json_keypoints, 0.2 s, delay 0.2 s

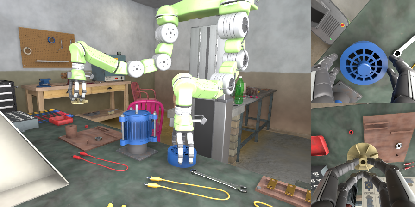R 558 -418 186, 14 0 -99, 4 100 1, 13, tips 19 -14 145, 18 15 145, -18 5 145, -18 -4 145. L 465 181 35, 0 0 -100, 71 71 0, 122, tips 18 69 146, 18 -69 146, -18 -69 147, -18 69 147. Base. Camera 1076 573 356, -75 -64 -18, -65 76 1
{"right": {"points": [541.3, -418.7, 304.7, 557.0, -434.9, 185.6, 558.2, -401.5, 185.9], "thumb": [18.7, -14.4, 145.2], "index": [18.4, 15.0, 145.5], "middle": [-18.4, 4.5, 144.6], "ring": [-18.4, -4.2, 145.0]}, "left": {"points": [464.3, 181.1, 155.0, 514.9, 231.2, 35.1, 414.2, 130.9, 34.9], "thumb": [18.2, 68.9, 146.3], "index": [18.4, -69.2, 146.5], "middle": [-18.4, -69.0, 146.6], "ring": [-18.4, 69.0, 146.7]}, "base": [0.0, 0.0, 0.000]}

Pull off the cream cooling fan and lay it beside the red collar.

{"right": {"points": [550.7, -467.7, 226.9, 558.3, -485.4, 108.1, 570.3, -469.3, 108.1], "thumb": [18.6, 21.1, 121.7], "index": [18.4, -34.0, 107.6], "middle": [-18.4, -40.2, 103.8], "ring": [-18.4, 41.7, 103.1]}, "left": {"points": [464.3, 181.2, 155.0, 514.9, 231.3, 35.0, 414.1, 130.9, 34.9], "thumb": [18.3, 68.9, 146.3], "index": [18.4, -69.9, 146.3], "middle": [-18.4, -69.8, 146.5], "ring": [-18.4, 68.7, 146.8]}, "base": [0.2, 0.1, 0.000]}
